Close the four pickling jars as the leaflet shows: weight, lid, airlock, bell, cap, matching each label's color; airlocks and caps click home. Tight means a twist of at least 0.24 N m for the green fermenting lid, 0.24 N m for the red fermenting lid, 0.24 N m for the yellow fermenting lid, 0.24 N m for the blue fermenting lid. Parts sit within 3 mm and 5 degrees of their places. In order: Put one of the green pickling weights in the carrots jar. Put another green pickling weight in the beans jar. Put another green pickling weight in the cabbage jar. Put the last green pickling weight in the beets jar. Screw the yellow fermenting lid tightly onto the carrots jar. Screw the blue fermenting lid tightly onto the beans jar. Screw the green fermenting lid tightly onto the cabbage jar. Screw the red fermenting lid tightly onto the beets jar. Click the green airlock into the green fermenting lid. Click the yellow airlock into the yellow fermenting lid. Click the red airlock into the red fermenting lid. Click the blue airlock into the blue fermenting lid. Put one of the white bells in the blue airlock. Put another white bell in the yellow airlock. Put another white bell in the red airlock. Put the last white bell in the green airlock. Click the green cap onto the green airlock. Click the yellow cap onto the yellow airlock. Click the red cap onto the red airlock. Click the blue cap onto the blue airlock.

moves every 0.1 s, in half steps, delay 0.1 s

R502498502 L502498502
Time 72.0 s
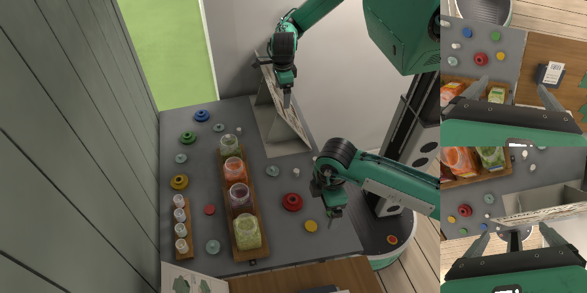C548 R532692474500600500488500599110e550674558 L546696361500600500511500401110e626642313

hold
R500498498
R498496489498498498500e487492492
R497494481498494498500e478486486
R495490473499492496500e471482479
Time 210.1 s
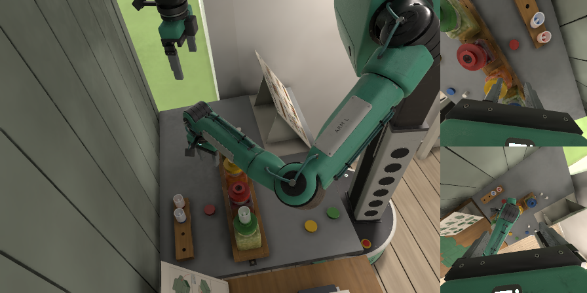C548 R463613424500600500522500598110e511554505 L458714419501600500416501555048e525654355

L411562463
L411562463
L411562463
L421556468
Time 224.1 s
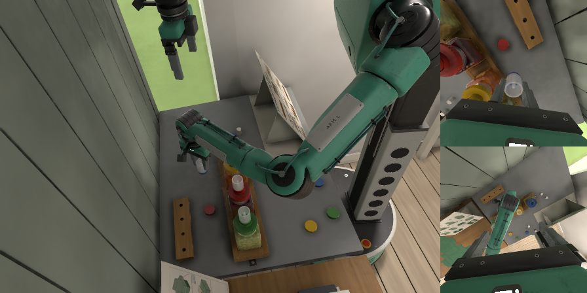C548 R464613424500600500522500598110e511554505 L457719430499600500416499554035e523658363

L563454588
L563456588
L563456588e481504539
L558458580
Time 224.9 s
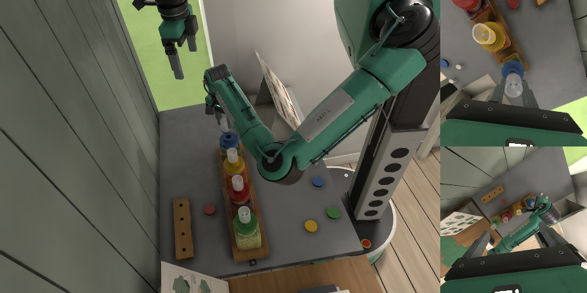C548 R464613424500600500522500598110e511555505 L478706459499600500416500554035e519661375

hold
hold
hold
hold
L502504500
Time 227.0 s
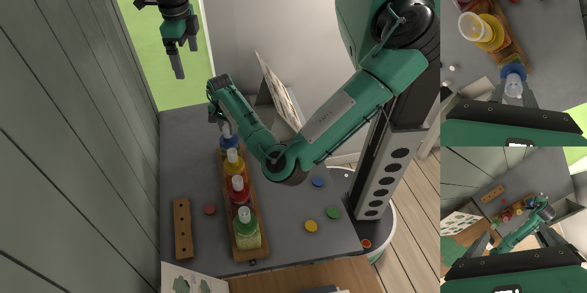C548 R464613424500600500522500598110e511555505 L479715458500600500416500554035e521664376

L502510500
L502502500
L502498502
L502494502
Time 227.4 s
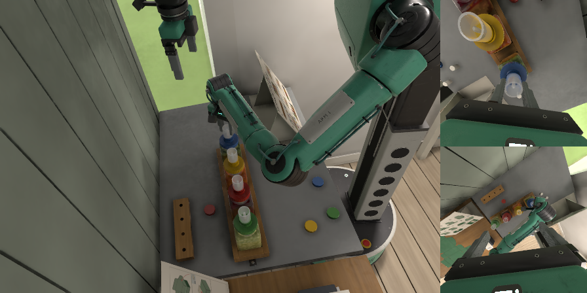C548 R463613424500600500522500598110e511555505 L478715458500600500416500554035e521664376

hold
hold
hold
hold
L502498502
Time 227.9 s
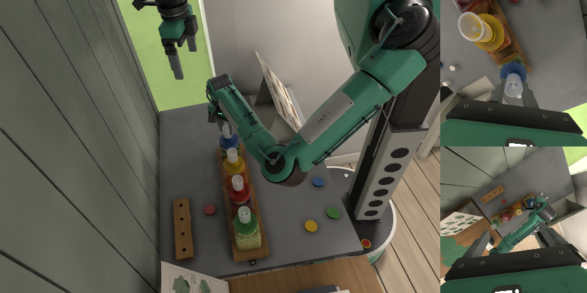C548 R464613424500600500522500598110e511555505 L478715458500600500416500554035e521664375

hold
hold
hold
L502498502500500500513
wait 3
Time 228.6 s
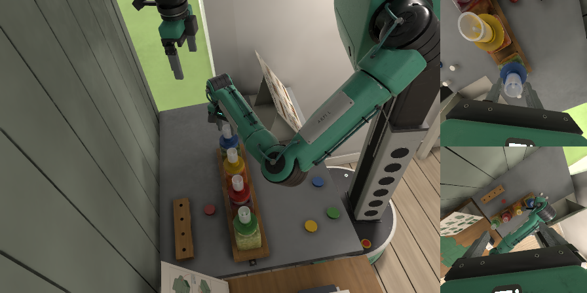C548 R464613424500600500522500598110e511555505 L478715458500600500416500554048e521664375

hold
L504480502
L502460504
L497452524
L496454552498504500500
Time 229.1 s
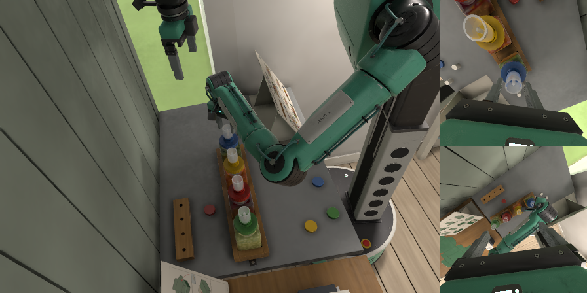C548 R464613424500600500522500598110e511555505 L478709459500600500416500554048e519662377

L494468580498506500500
L489484600500508500500
L491516600500508500500
L491548588500508500500
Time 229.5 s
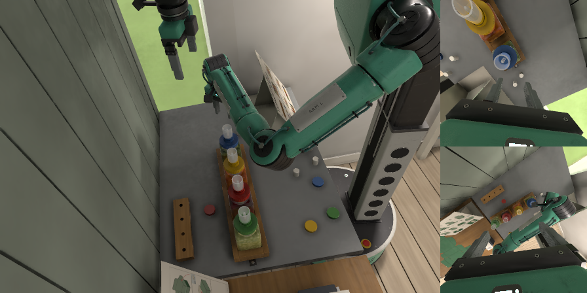C548 R464613424500600500522500598110e511555505 L476704477500600500419500559048e513660395

L494576564500508500500
L497594540500508502500
L499606522502508502500
L500608512502508502500
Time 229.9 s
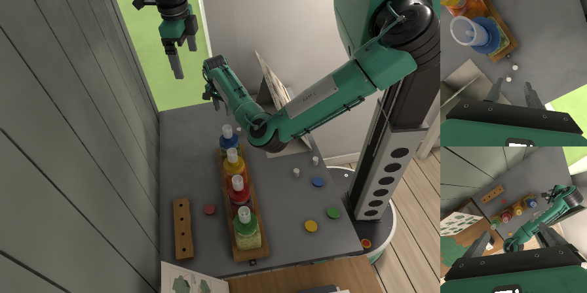C548 R464613424500600500522500598110e511555505 L474722490500600499423501563048e515665407

L502596506500508502500
L502580502500506502500
L502558500502504500500
L502538498
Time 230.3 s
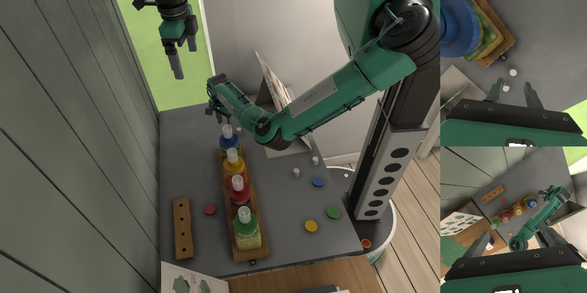C548 R464613424500600500522500598110e511555505 L474742491500600499426501567048e519669411

L502520498500502502500
hold
hold
hold
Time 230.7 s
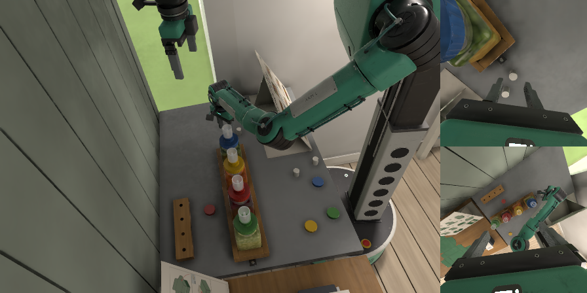C548 R464613424500600500522500598110e511555505 L474745491500600500427500568048e520670412

hold
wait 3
L504516500500500500490
L504534500
L504542500
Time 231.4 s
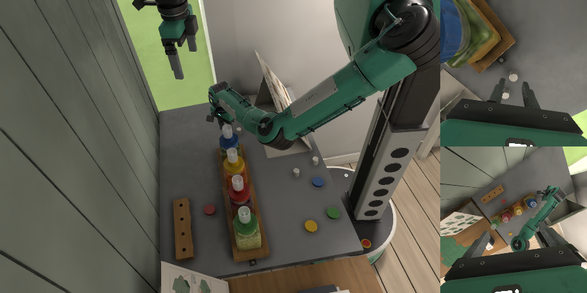C548 R464613424500600500522500598110e511555505 L474749491500600500427500568038e521671413

L504538500
L504530500
L502520500
hold
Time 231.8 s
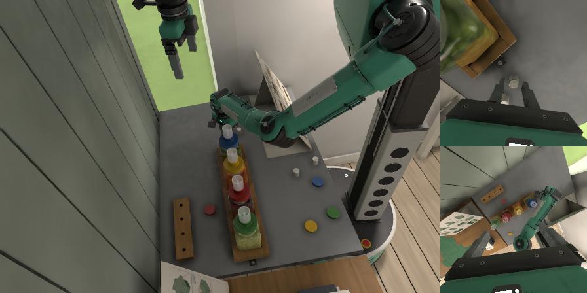C548 R464613424500600500522500598110e511555505 L475756491500600500427500568038e523672416

L502500500
hold
hold
L502498500500500500479
hold
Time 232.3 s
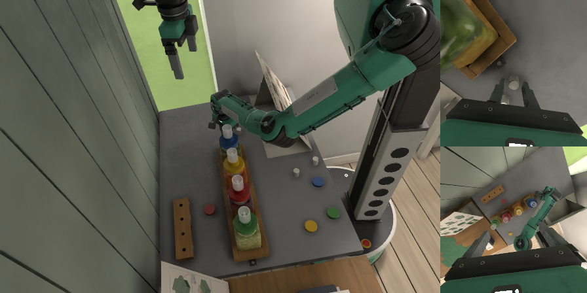C548 R464613424500600500522500598110e511555505 L475757491500600500427500568036e523672416

hold
hold
L502486502
L502464502500500500493
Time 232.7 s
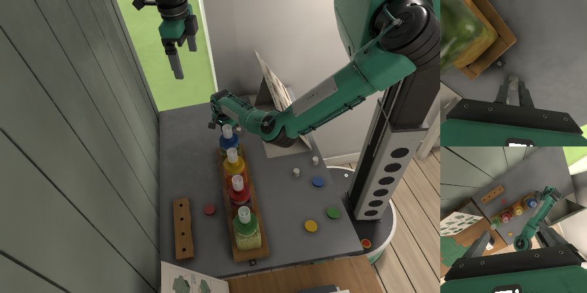C548 R464613424500600500522500598110e511555505 L475757491500600500427500568022e523672416

L502436500500500500504
L502412498
L502394492e471472463
L504382486e469466461
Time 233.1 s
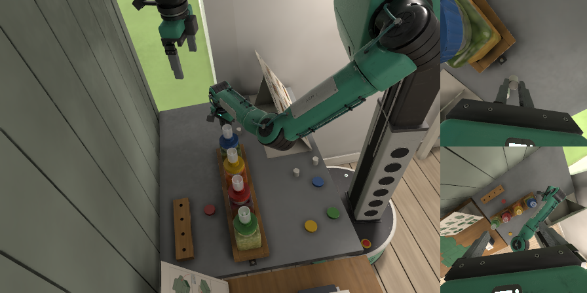C548 R464613424500600500522500598110e511555505 L475741491499600500427500568022e518669408

L505378478e471466457
L507378468
L507384450
L510394432
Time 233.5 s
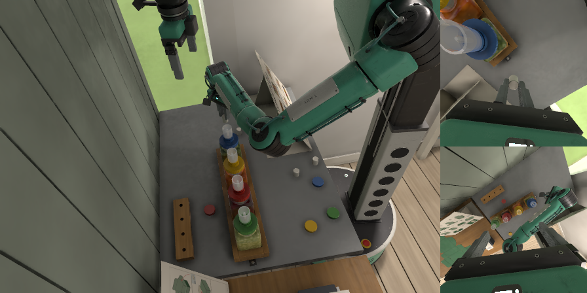C548 R464613424500600500522500598110e511555505 L475715484499600500427499568022e513662397

L512402420
L515406414
L512434420
L512480434
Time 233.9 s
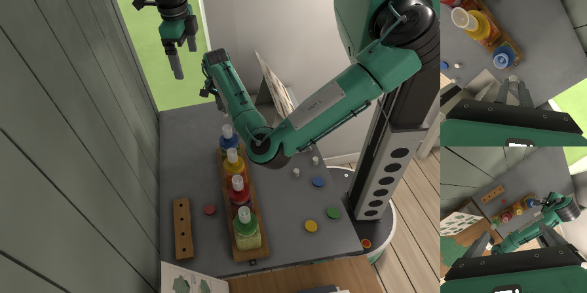C548 R464613424500600500522500598110e511555505 L477694467499600500427499568022e513656380

L509514456
L505526482
L502524498
hold
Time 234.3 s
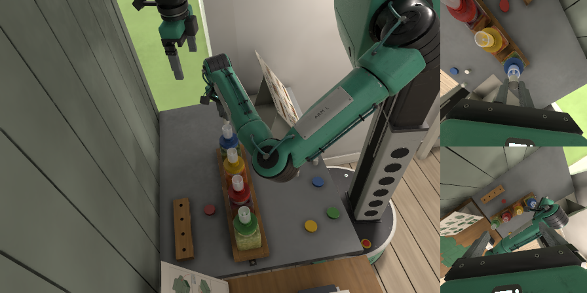C548 R464613424500600500522500598110e511555505 L479697458500600500427500568022e516657375

hold
hold
hold
L500508500
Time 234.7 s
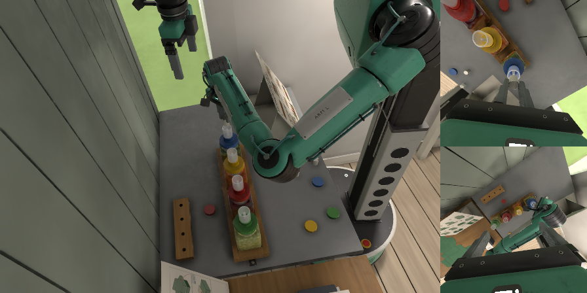C548 R464613424500600500522500598110e511555505 L479698459500600500427500568022e516657374

L500520500
L502528500
L502532500
L502530502
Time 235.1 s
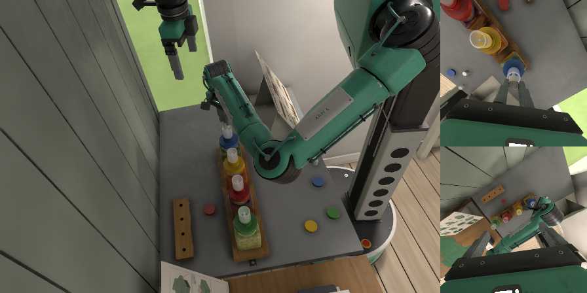C548 R464613424500600500522500598110e511555505 L478703458500600500427500568022e517659374

L502524502
L502516502
L502508502
L504502502
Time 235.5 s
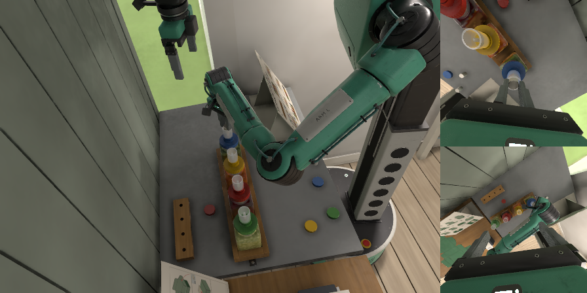C548 R464613424500600500522500598110e511555505 L478708458500600500427500568022e518661374

hold
L502498502
hold
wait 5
L502498502500498500514
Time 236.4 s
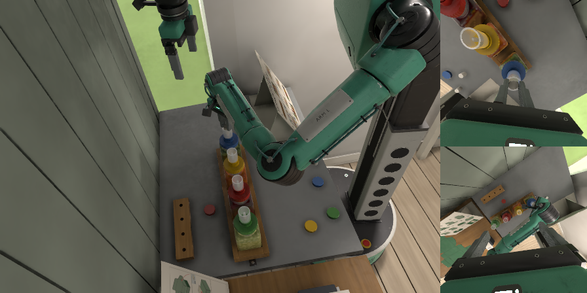C548 R464613424500600500522500598110e511555505 L478709458500600500427500568022e519661374

hold
L502498502500500500500
hold
L504488504500502500500
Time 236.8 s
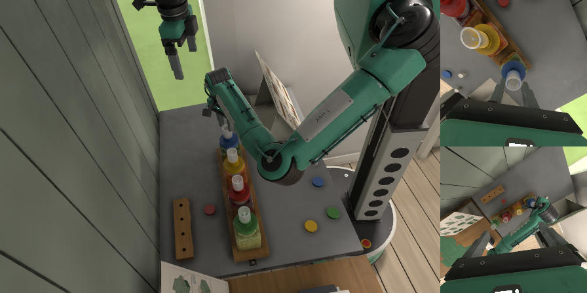C548 R464613424500600500522500598110e511555505 L478709458500600500426500568036e519661374

L504468504500504500500
L507460522500510500500
L512470554500518500500
L518494581500526500500
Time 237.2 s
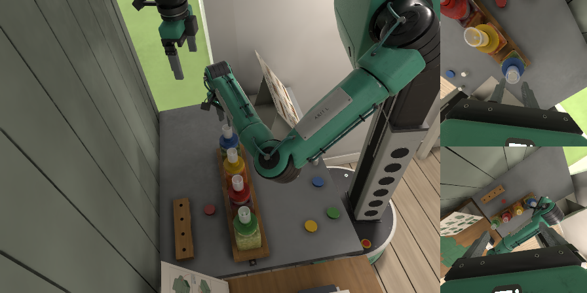C548 R464613424500600500522500598110e511555505 L479703461500600500430500572036e517659375

L521522595500530500500
L523544599500530500500
L523554597500530502500
L521564589500530502500
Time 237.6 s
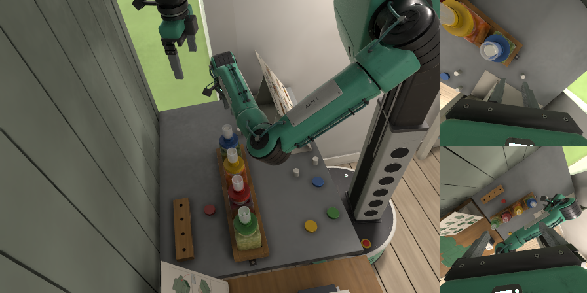C548 R464613425500600500522500598110e511555505 L484711484500600500450500587036e513661396

L518574577500532500500
L516586563500532500500
L513596546502530502500
L507596530502528502500
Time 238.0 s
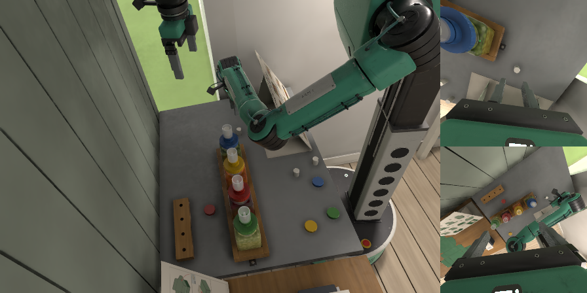C548 R464613425500600500522500598110e511555505 L487729498500600499472501596036e515665410

L506586514502524500500
L502564504502518500500
L502544500500512502500
L502526498
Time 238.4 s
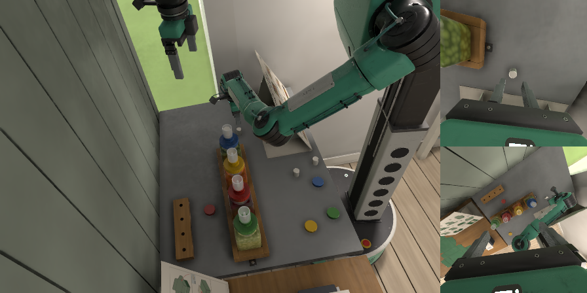C548 R464613424500600500522500598110e511555505 L487744501500600499487501599036e518668415

hold
hold
hold
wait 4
L504516498500500500503
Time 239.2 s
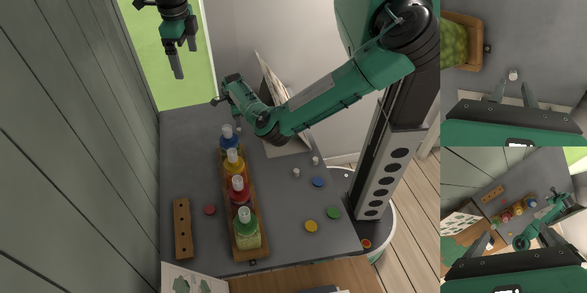C548 R464613424500600500522500598110e511555505 L487746500500600500487500599036e519668415

L504534498
L504540498
L504538500
L502530500
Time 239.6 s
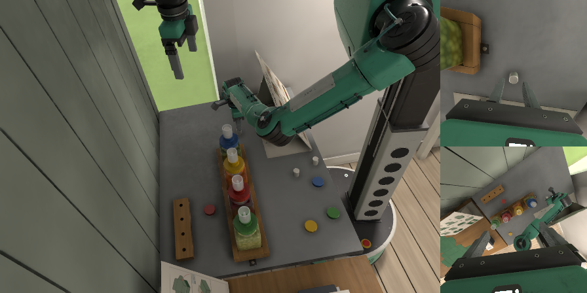C548 R464613424500600500522500598110e511555505 L488753500500600500487500599039e521671418

L502520500
hold
hold
L502498500
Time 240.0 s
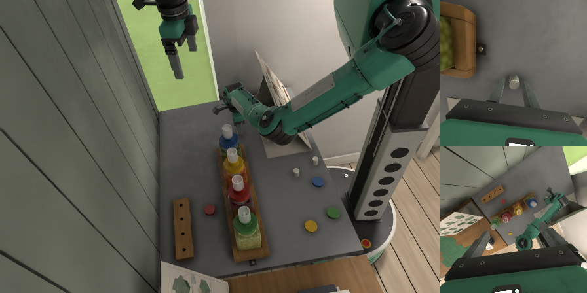C548 R464613425500600500522500598110e511555505 L488757500500600500487500599039e522672419

hold
L502498500500500500478
hold
hold
hold
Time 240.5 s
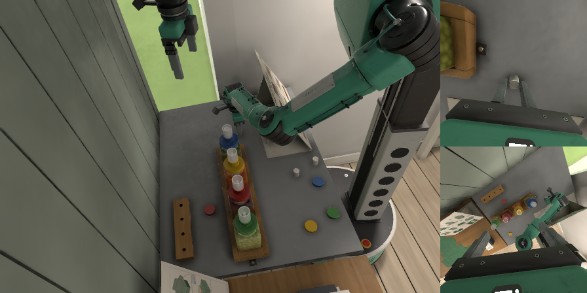C548 R464613424500600500522500598110e511555505 L488757500500600500487500599022e522672419

L502496500
L502478500500500500493
L502454500500500500504
L502428498500498500500
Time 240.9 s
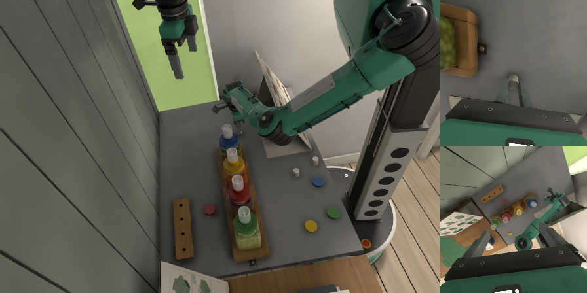C548 R464613425500600500522500598110e511555505 L488752500500600500487500599022e521671417

L500410496500496500500
L500394492500496500500
L500386484500496498500e467462467
L501384476500494498500
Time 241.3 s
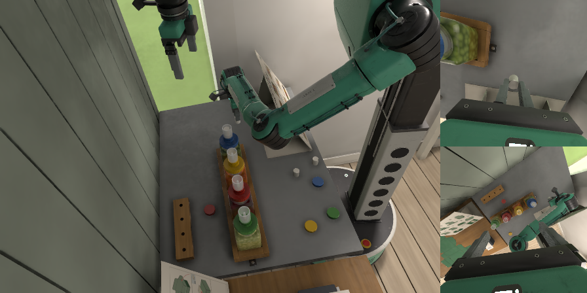C548 R464613424500600500522500598110e511555505 L488733498499600500484499599022e517667411

L499386468
L499394456498496500500
L498400442498494498500
L496414424500494498500
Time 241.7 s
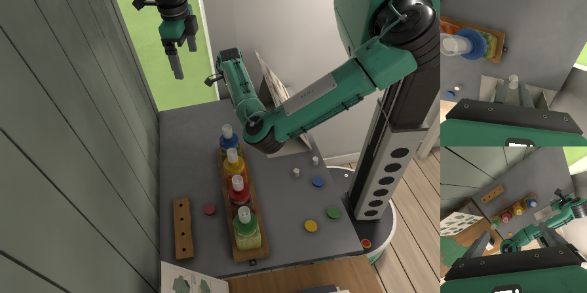C548 R464613424500600500522500598110e511555505 L487707488500600500480500598022e510657398

L495430408500494500500
L495454396498494500500
L495472388498494498500
L495486384
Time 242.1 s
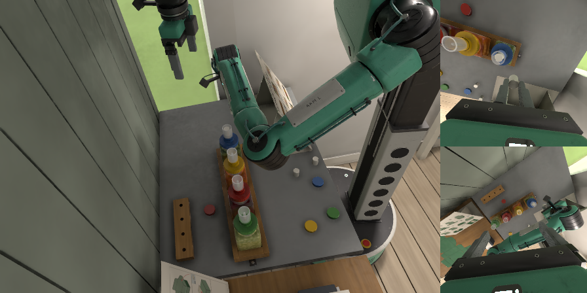C548 R464613424500600500522500598110e511555505 L485696466500600500476500597022e512652377

L493496384500496500500
L493500384500494500500
L495498388498494500500
L497498402498496500500
